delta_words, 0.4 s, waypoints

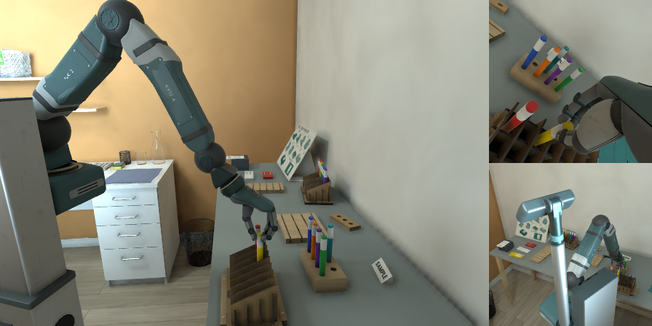R 29 375 692, 0 100 -2, 99 -1 -12, 6, tips 14 35 124, 24 56 125, 6 57 125. Base. Camera 534, -1 26 97, 100 2 0

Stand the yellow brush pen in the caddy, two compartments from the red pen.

R right 1 down 8 tipaway 0 close 6t503508497i499495498m500495498 B500500500
